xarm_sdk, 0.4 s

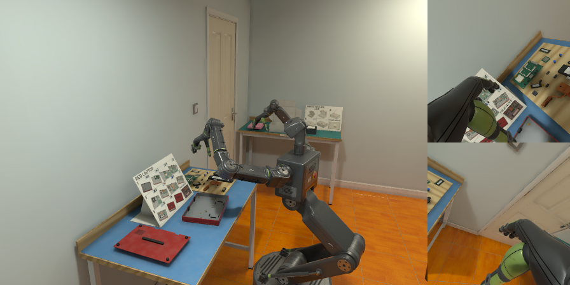R 482 -365 316, 0 0 -100, 100 0 0, 96, tips 15 -12 123, 21 106 124, 4 106 125, -13 107 122, -28 104 102. L 503 321 300, 0 0 -100, -100 0 0, 96, tips 15 12 123, 24 -105 124, 6 -106 125, -10 -40 66, -22 -39 60. Base. Camera -586 1643 877, 58 -76 -29, -80 -60 0
right.set_servo_cartesian([481.7, -365.0, 316.1, -179.8, -0.1, 90.0])
right.set_gripper_position(850)
right.move_thumb(14.9, -12.0, 123.1)
right.move_index(21.1, 105.6, 124.2)
right.move_middle(3.9, 106.3, 125.3)
right.move_ring(-12.5, 106.7, 121.6)
right.move_little(-28.2, 104.4, 102.2)
left.set_servo_cartesian([503.0, 320.5, 299.9, 179.9, 0.0, -90.0])
left.set_gripper_position(850)
left.move_thumb(15.1, 12.3, 123.0)
left.move_index(23.9, -105.4, 124.4)
left.move_middle(5.9, -106.2, 125.3)
left.move_ring(-10.2, -40.5, 66.3)
left.move_little(-21.7, -39.2, 60.0)
base.move(0.0, 0.0, 0.0)

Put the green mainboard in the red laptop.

right.set_servo_cartesian([481.4, -364.5, 316.5, -179.9, 0.0, 90.0])
left.set_servo_cartesian([502.6, 321.1, 299.9, 179.9, 0.0, -89.9])
left.move_thumb(15.1, 12.0, 123.1)
left.move_index(23.5, -105.5, 124.3)
left.move_middle(5.5, -106.2, 125.3)
left.move_ring(-10.2, -40.1, 66.0)
left.move_little(-21.0, -39.2, 60.8)
base.move(35.1, -69.4, 1.2)
